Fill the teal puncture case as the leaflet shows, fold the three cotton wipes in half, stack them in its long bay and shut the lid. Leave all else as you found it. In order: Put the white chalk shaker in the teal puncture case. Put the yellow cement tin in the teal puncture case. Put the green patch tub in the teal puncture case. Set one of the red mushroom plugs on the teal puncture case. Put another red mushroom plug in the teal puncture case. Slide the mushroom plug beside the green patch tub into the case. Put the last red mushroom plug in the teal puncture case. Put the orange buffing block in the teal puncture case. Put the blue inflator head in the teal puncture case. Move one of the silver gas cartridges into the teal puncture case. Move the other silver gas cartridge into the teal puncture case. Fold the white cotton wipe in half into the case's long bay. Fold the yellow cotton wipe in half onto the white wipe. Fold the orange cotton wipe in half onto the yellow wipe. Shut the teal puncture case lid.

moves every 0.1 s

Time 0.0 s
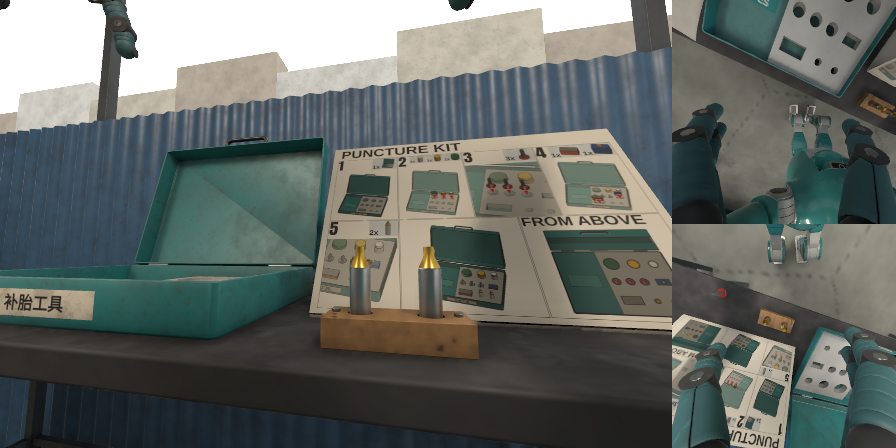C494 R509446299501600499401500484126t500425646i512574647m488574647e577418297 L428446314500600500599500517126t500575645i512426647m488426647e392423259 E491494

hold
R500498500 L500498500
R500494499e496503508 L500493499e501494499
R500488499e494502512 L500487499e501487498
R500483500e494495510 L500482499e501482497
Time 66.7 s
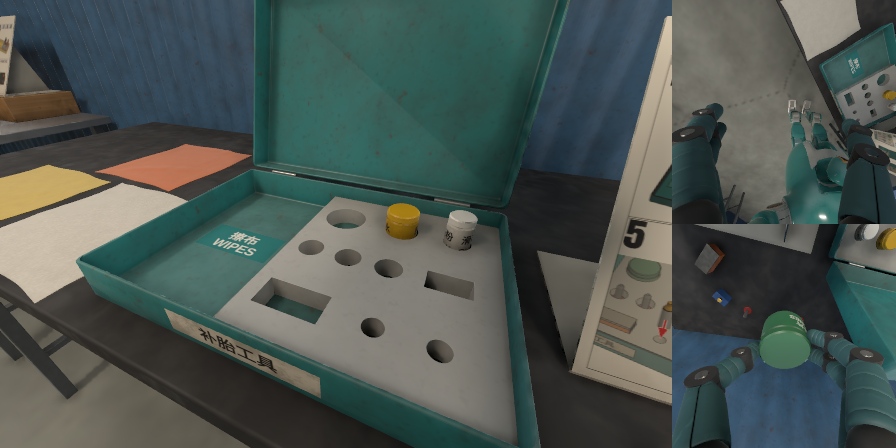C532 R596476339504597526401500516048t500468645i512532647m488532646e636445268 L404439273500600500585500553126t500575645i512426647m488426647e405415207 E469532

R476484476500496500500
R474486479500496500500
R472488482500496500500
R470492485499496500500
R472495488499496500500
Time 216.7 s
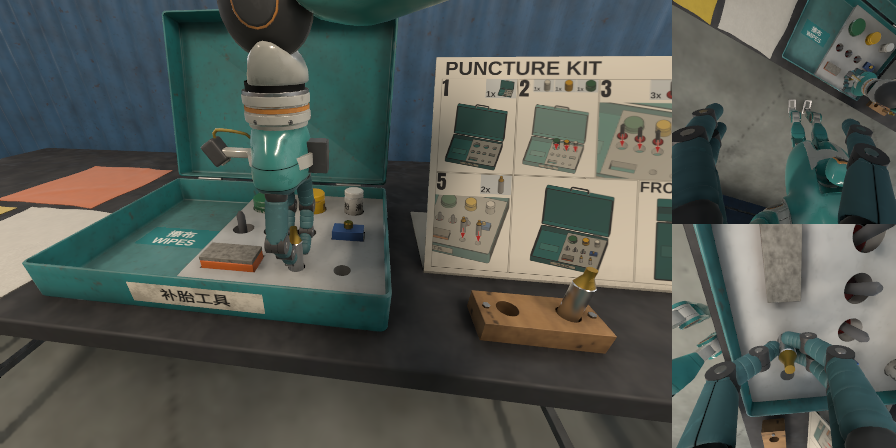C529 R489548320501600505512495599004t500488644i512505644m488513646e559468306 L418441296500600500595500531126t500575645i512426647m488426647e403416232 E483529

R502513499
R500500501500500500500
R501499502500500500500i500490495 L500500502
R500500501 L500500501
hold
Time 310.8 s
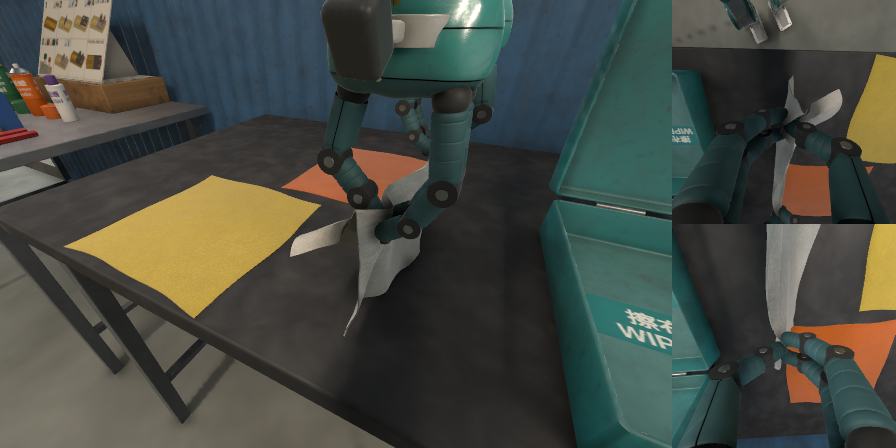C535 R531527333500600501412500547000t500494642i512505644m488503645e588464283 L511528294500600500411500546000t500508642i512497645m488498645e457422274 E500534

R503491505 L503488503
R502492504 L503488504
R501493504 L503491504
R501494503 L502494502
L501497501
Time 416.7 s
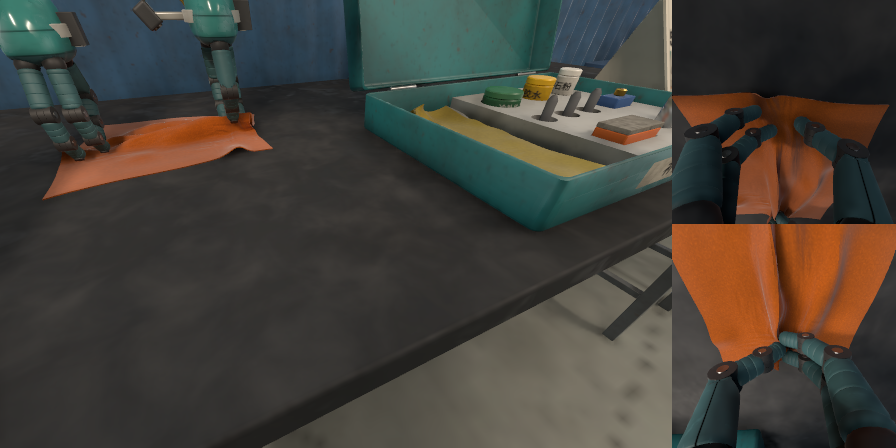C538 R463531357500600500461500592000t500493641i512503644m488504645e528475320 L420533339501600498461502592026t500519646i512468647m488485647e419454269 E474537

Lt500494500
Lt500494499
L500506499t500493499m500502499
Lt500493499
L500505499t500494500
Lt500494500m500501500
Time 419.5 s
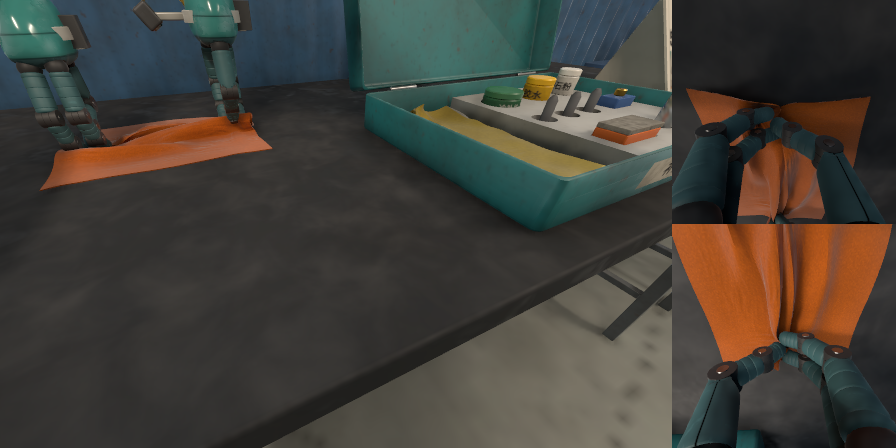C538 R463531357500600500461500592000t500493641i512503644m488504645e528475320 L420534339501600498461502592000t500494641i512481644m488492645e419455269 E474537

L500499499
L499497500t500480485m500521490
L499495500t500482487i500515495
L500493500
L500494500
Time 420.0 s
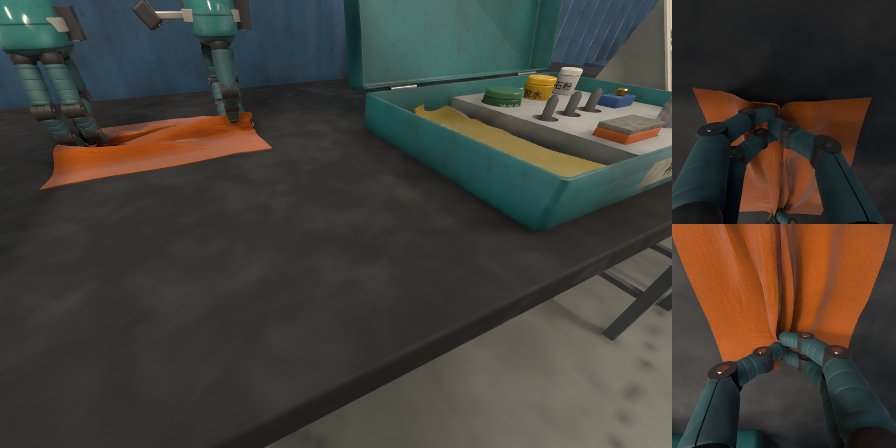C538 R463531357500600500461500592000t500493641i512503644m488504645e528474320 L420532339501600498461502592000t500491640i512483644m488494644e419453268 E474537

L500496500m500520490
Lt500484487i500513495
Lm500521490
hold
Lt500488489
hold
R500500500 L500500500
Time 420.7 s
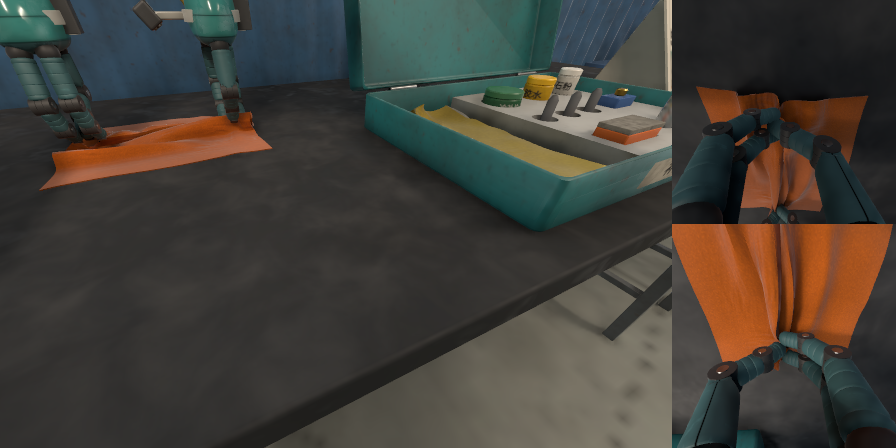C538 R463531357500600500461500592000t500493641i512503644m488504645e528474320 L420530339501600498461502592000t500491639i512488643m488496644e419453268 E474537

L501497498t500492492i500508497m500515492
L502492496t500506500i500502501m500503498
L503489491t500521505i500497503m500491502
L504490486501499501500t500523506i500496504m500488504
L505493482t500520505m500487504
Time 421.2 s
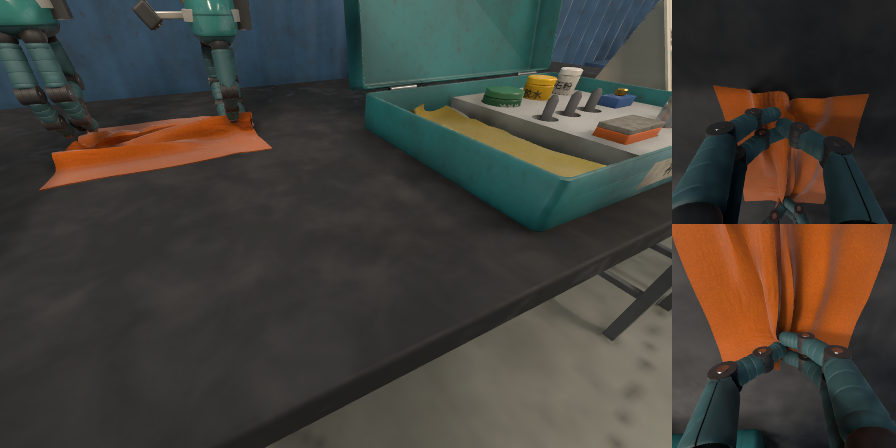C538 R463531357500600500461500592000t500493641i512503644m488504645e528474320 L422526335500600499460501592000t500505642i512487645m488493645e414446265 E474537

L507497479m500492502
L508500478t500504501
L508500477499500499500
L507502479t500499501
L506506482
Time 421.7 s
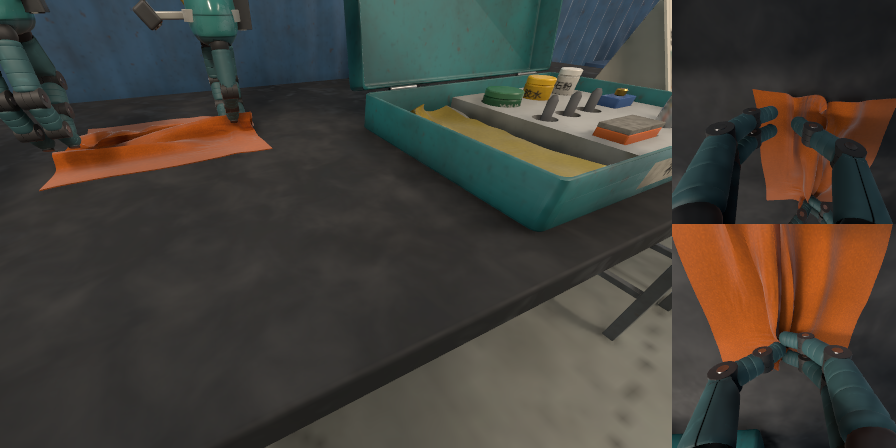C538 R463531357500600500461500592000t500493641i512503644m488504645e528474320 L426526324500600499460501592014t500516645i512485647m488485647e407438259 E474537

L504509488m500501499
L502509495
L501507499i500501500
L501503500
hold
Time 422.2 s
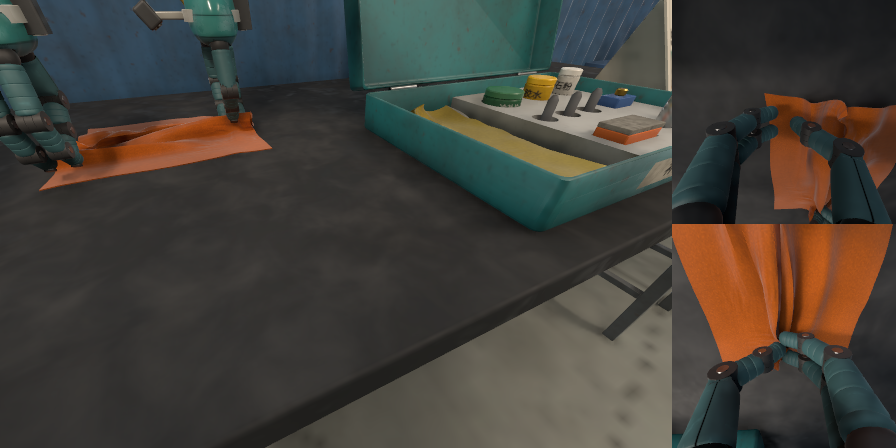C538 R463531357500600500461500592000t500493641i512503644m488504645e528474320 L427529321501600499460501592012t500515645i512486647m488486646e405438258 E474537

hold
L500503500
L500506500
L500508500
L500507500500501500500
hold
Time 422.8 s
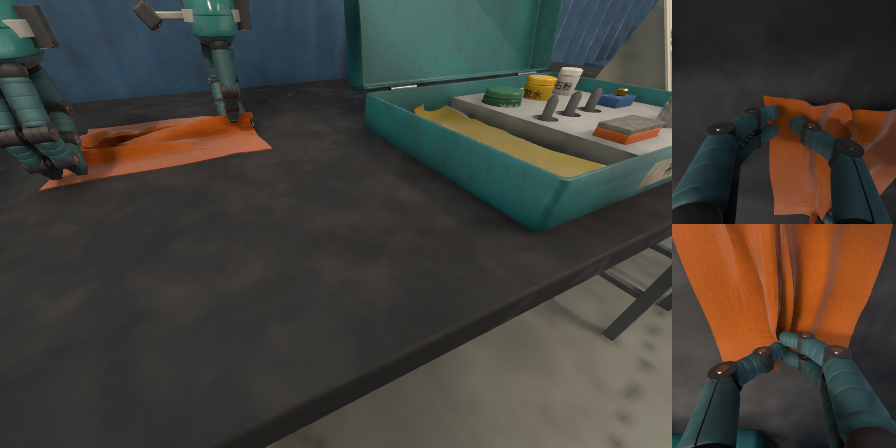C538 R463531357500600500461500592000t500493641i512503644m488504645e528474320 L427532321501600499460502592012t500515645i512486647m488486646e406440258 E474537

L500501500
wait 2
L500501500
hold
L500502500
L500502500
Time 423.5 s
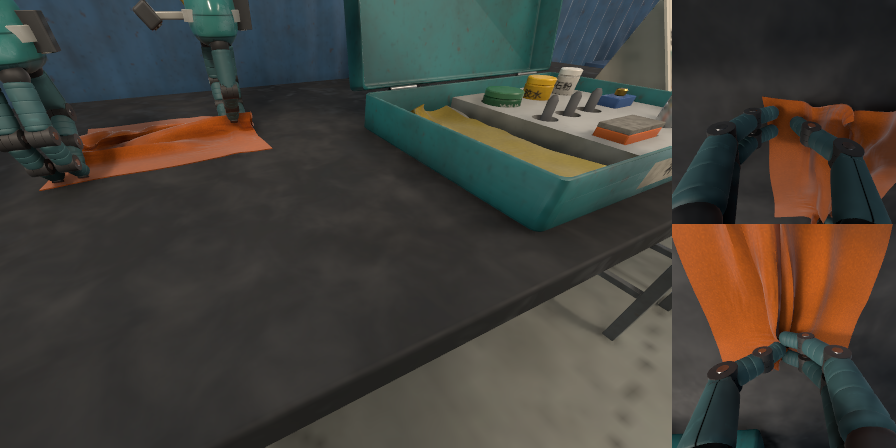C538 R463531357500600500461500592000t500493641i512503644m488504645e528474320 L427533321501600499461502592012t500515645i512486647m488486646e406440258 E474537

L500502499
L502502497
L503502496
L505502494i500499500
L506502493t500498500
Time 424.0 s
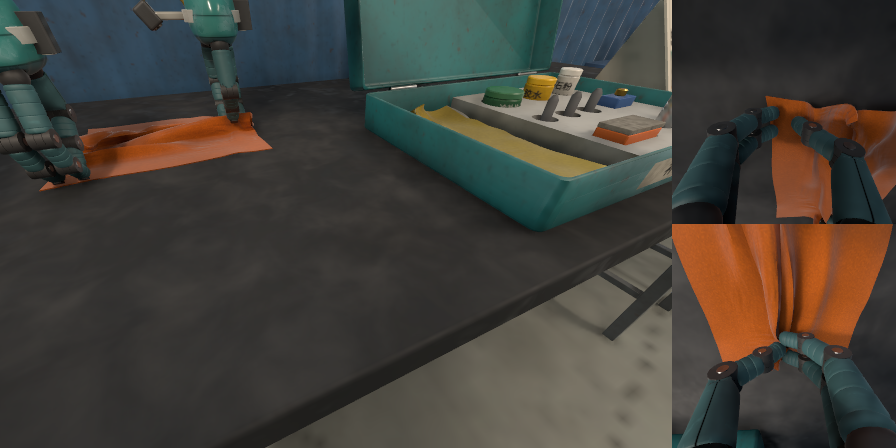C538 R463531357500600500461500592000t500493641i512503644m488504645e528474320 L428533319500600499461501592013t500517646i512487647m488486646e405440258 E474537

L506502492
L506502491t500497499
L506502491t500496499
L506502491
L507502491t500496499
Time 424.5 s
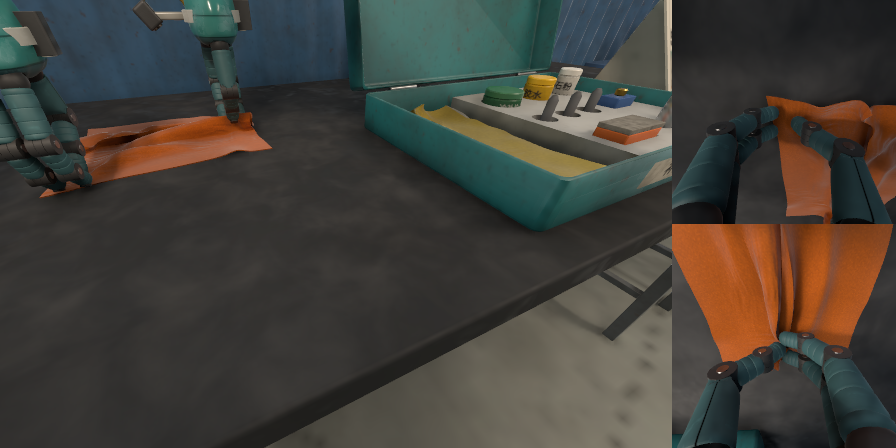C538 R463531357500600500461500592000t500493641i512503644m488504645e528475320 L431533316500600499461501592013t500516646i512486647m488486646e405438257 E474537

L507502491
L506502491
L506502492t500497499
L506502492
L505502493
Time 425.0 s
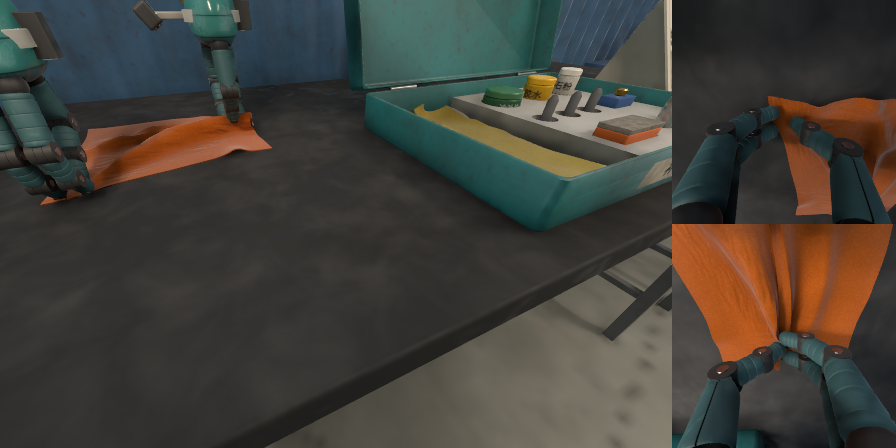C538 R463531357500600500461500592000t500493641i512503644m488504645e528474320 L434533312500600499461501592011t500515646i512486646m488486646e404436256 E474537

L504502494
L503502495
hold
hold
hold
L500496499t500500499i500496500m500498500
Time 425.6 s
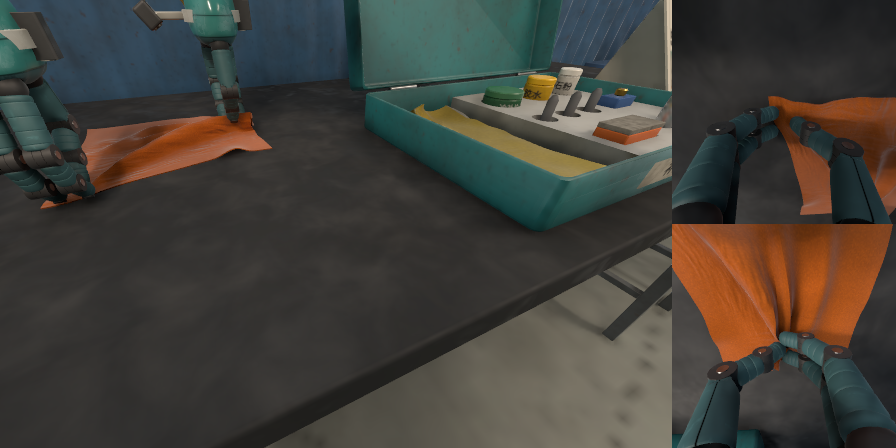C538 R463531357500600500461500592000t500493641i512503644m488504645e528474320 L435533311501600499461501592011t500515645i512486646m488486646e404435256 E474537

L500492499t500502499i500494500m500495500
L499488502500498500500t500513500i500486500m500487500
L498486505500497500500t500519501i500483500m500482500
L495487512500497500500
L492490519
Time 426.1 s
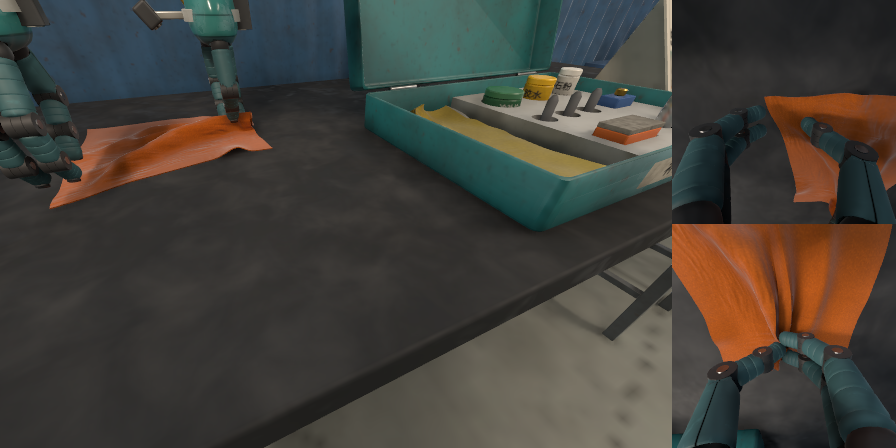C538 R463531357500600500461500592000t500493641i512503644m488504645e528474320 L434527313501600499458501591043t500530646i512470647m488470646e404433255 E474537

L489495524500499501500t500504500
L488499526
L488500528
L488500528
L489502526
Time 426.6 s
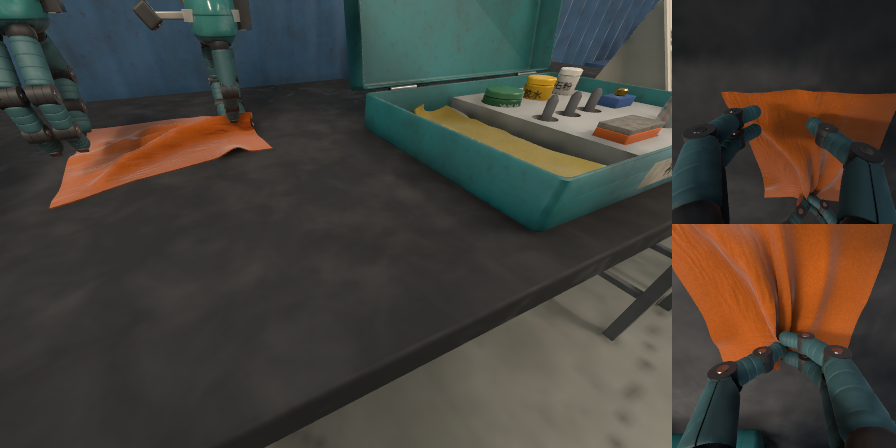C538 R463531357500600500461500592000t500493641i512503644m488504645e528474320 L428526327500600499457501590050t500534646i512467647m488467646e409440261 E474537

L490505523
L493508515501500500500
L497510506
hold
L500502500
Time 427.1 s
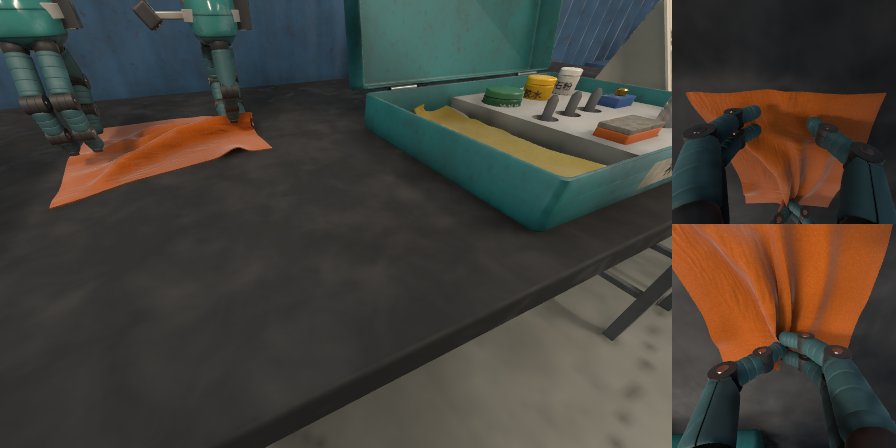C538 R463531357500600500461500592000t500493641i512503644m488504645e528474320 L425529334500600499457501590050t500534646i512467647m488467646e413446265 E474537

hold
L500501500
hold
hold
L500503500
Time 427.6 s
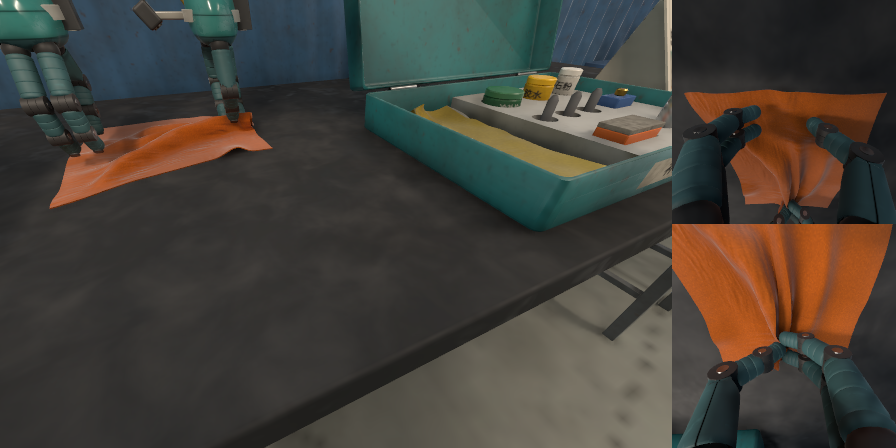C538 R463531357500600500461500592000t500493641i512503644m488504645e528474320 L425529334500600500457500590050t500534646i512467647m488467646e413446265 E474537

L500506501500499500500
L500507501
L500506501500499499500
L500504500
hold
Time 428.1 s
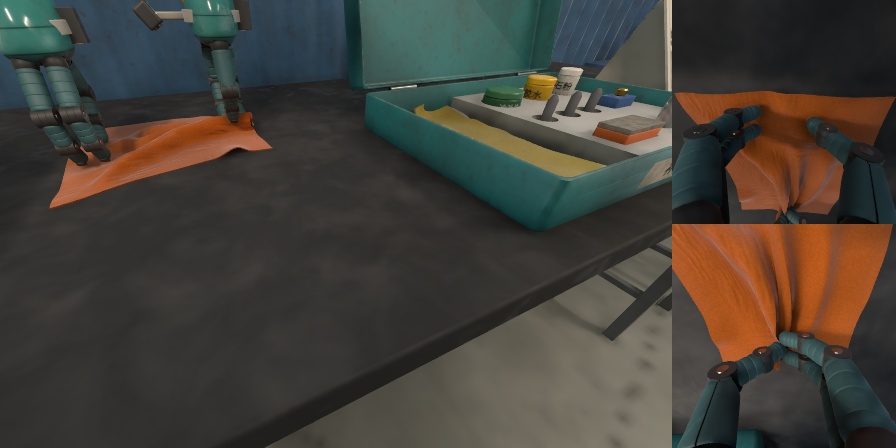C538 R463531357500600500461500592000t500493641i512503644m488504645e528474320 L425532334501600499456501590050t500534646i512467647m488467646e413449265 E474537

L500500500
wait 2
L500502500
L500504500
L500505500
L500504500
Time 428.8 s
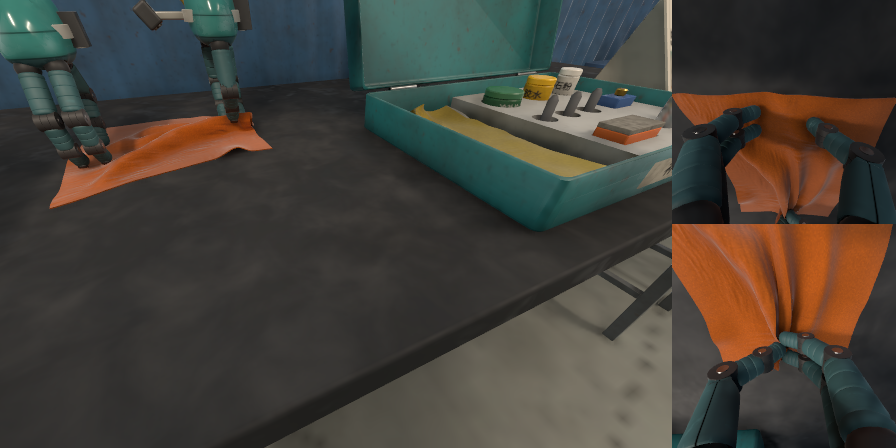C538 R463531357500600500461500592000t500493641i512503644m488504645e528474320 L425533334501600500456501590050t500534646i512467646m488467646e413449265 E474537

L500505500
hold
hold
Li500501501
Lt500501500
Lm500501501
hold
Li500502501
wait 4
L500504500m500500499
hold
hold
Lm500499500
Lt500500501
hold
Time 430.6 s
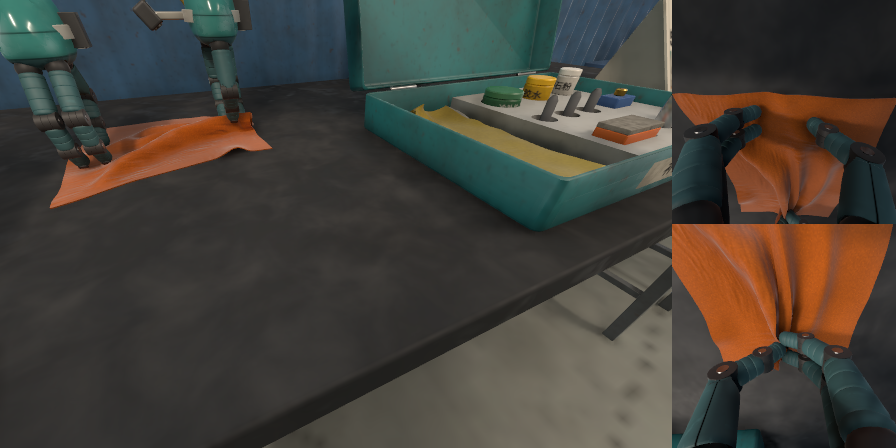C538 R463531357500600500461500592000t500493641i512503644m488504645e528475320 L425533334501600499456501590050t500534646i512467647m488467646e414450266 E474537

hold
L500505500t500495500i500506500m500504500
Lt500494500
hold
L500505500t500494499i500501499m500504500
Lt500499499m500504500
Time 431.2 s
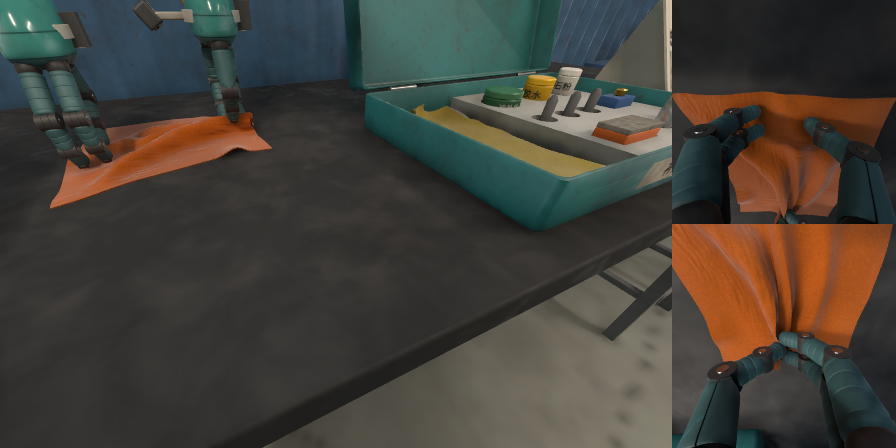C538 R463531357500600500461500592000t500493641i512503644m488504645e528474320 L424533335501600500455501590045t500531646i512466647m488472646e414449265 E474537

L500504500m500504500
Li500500501m500504500
L500504499m500504500
Lm500505500
L500505500i500499500m500505500
Lm500504500
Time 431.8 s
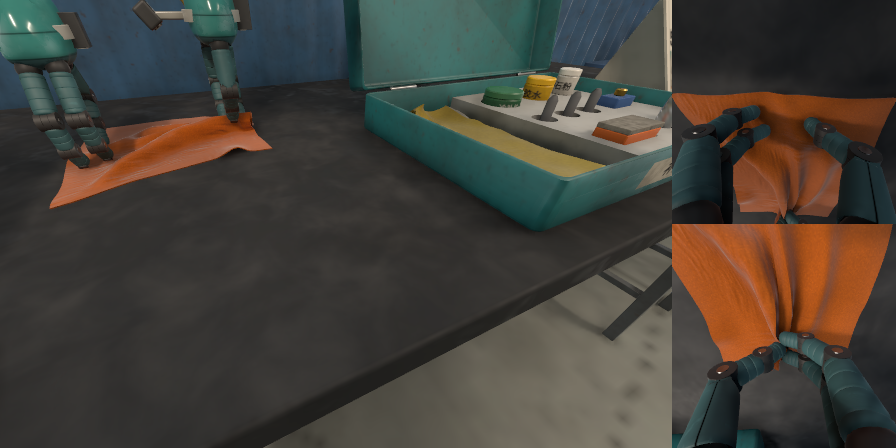C538 R463531357500600500461500592000t500493641i512503644m488504645e528474320 L425533335501600499456501590042t500531645i512466646m488478647e414450266 E474537

Lm500505500
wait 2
Lt500494499i500504500m500505499
Lt500481495i500514498m500514496
L500505500t500470489i500523494m500523491
Lt500471488i500527493m500524490
Lt500480491i500525493m500518493
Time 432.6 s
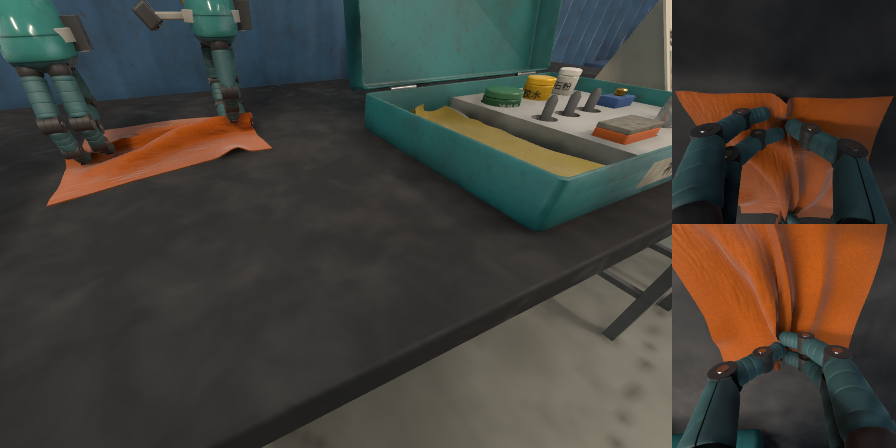C538 R463531357500600500461500592000t500493641i512503644m488504645e528475320 L425534334501600499456501590000t500506637i512482642m488497640e414450266 E474537

Lt500488496i500516496m500512497
L500502499t500490497i500512497m500512497
L501504499t500489496i500511497m500512496
Lt500487494i500512496m500513494
Lt500487493i500513495m500513494
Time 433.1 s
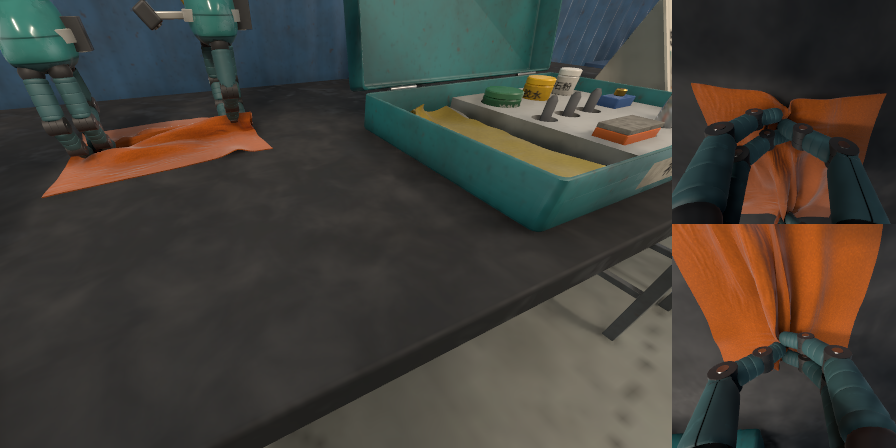C538 R463531357500600500461500592000t500493641i512503644m488504645e528474320 L425534335501600500456500590000t500502638i512490642m488503641e414450266 E474537

L500505499499500500500t500486493
Li500514495m500513494
Lm500513493
L500500500500500500500t500485492i500515494
L500501499i500515494
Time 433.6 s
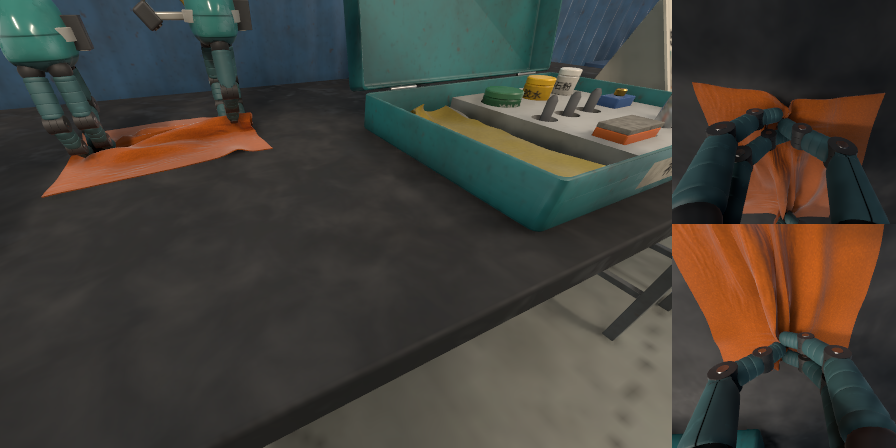C538 R463531357500600500461500592000t500493641i512503644m488504645e528475320 L425534335500600499455501590000t500502639i512491643m488504642e414450266 E474537

L500502499t500484491i500516493m500514492
L500500499
L500497499m500515492
L500496499t500484490i500517492
L500495500
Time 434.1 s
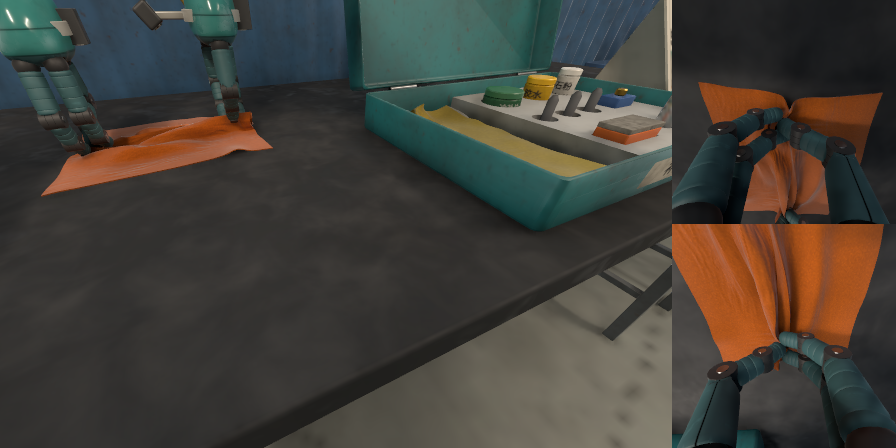C538 R463531357500600500461500592000t500493641i512503644m488504645e528474320 L425532334500600500455501590000t500502640i512491644m488504643e413449265 E474537

L500494500t500483490i500517492m500515491
L500494500
hold
L500499500t500482489i500518492m500516491
hold
Li500518491
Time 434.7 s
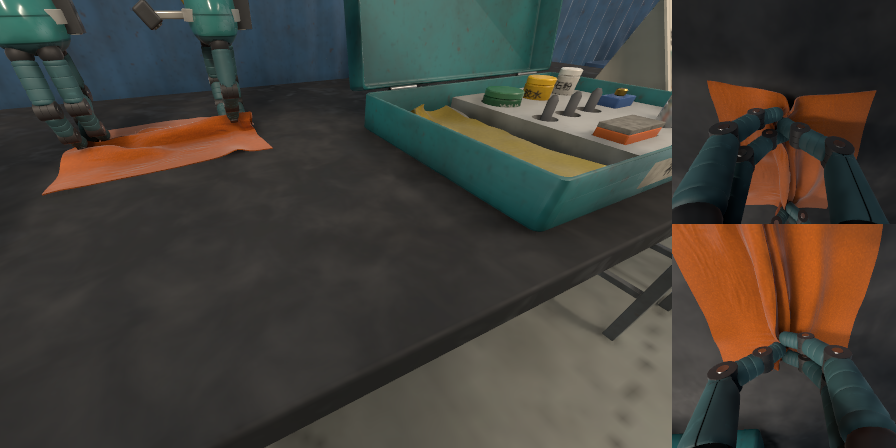C538 R463531357500600500461500592000t500493641i512503644m488504645e528474320 L425530334500600500455501590000t500501641i512491645m488504643e413447265 E474537

L500500500i500519491m500517490
R500498500 L500498500t500481488
R500496499500499500500 L500496500
R500492499 L500493500i500519490
R501491499500499500500 L500491500m500517489
R501490499500499500500 L500490501500499500500
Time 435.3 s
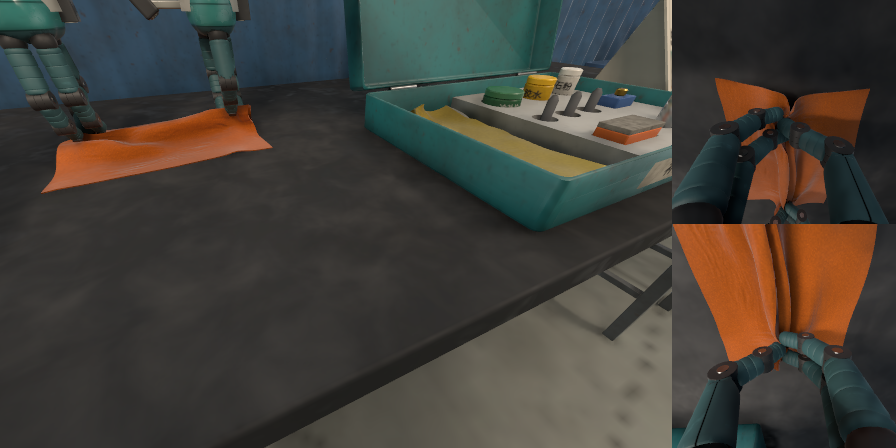C538 R463528357500600500459500591000t500493641i512503644m488504645e529473321 L425527334500600500455500589000t500502641i512491645m488505644e413446264 E474537

R501491499500499500500 L500491501
R500491499500499500500 L499491500
R500491499500498500500 L499491500
R501490499 L500490501
R501490499500499500500 L500490501
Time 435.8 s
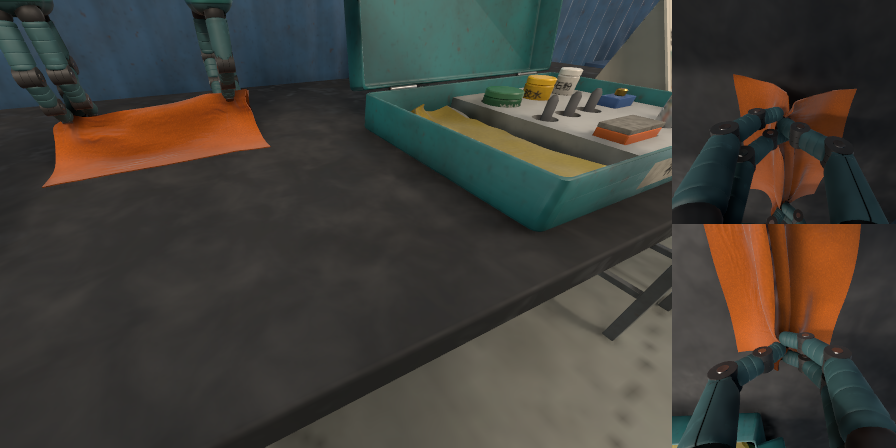C538 R464523356500600500457500590000t500493641i512503644m488504645e530471321 L424522335500600500455500589000t500502641i512491645m488505644e413443264 E474537

R500490499500499500500 L500491500500499500500
R500491499 L500491500
R500493499500499500500 L500492500
R500495499 L500495501
hold
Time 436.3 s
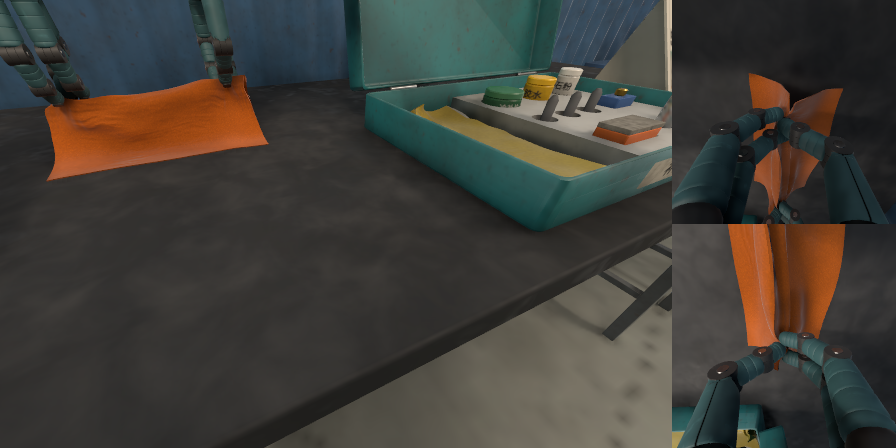C538 R464518356500600500456500590000t500493641i512503644m488504645e530469322 L424518335500600500454500589000t500502641i512491645m488505644e413441264 E474537

L500500500
hold
hold
R501496500500499500500 L500496500
R501492500 L500491499
R500487499500499499500 L501486499
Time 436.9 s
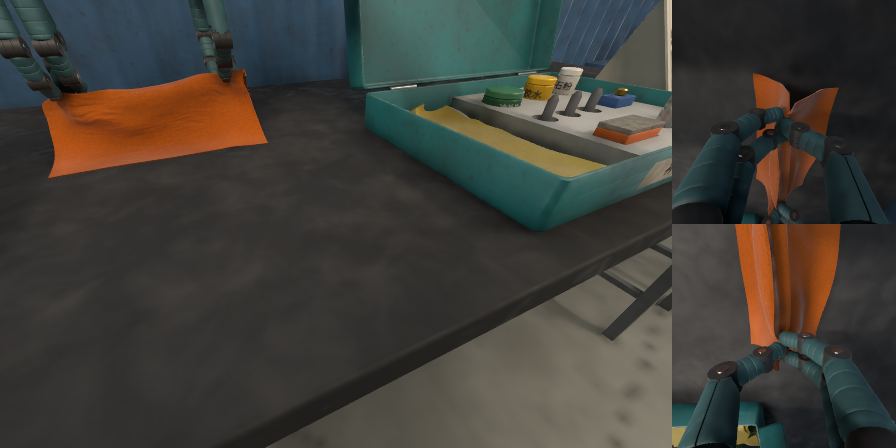C538 R464516356500600500455500589000t500493641i512503644m488504645e530468322 L424516335500600500454500589000t500502641i512491645m488505644e413440263 E474537

R500484499500498499500 L501485499500499500500
R501482499 L501483499
R502483499500499500500 L501483498
R501483498 L501483497500500501500
R500483497500499500500 L501484497500499501500
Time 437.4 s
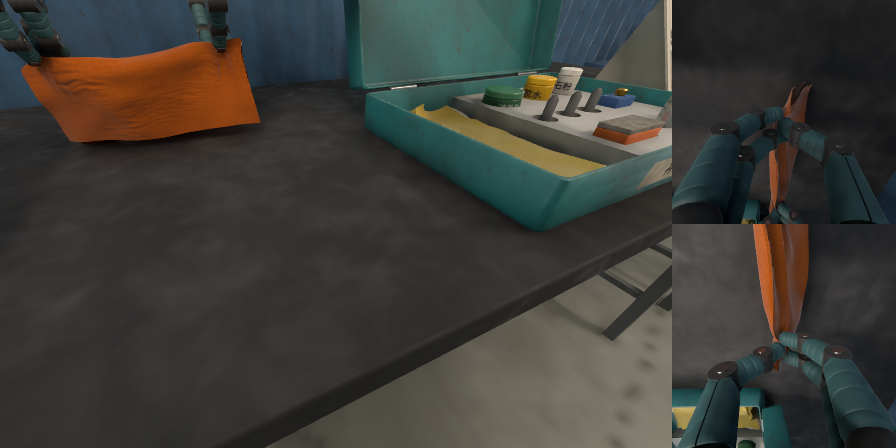C538 R464507355500600500453500588000t500493641i512503644m488504645e529464322 L425507334500600500453500588000t500502641i512491645m488505644e413435261 E474537

R501486497500497500500 L502486495500497500500
R501489498500495500500 L504489492500496500500
R500493498500493500500 L506493489500493500500
R499496498500491500500 L507496486499490500500
R499498498500490500500 L507498484499490500500
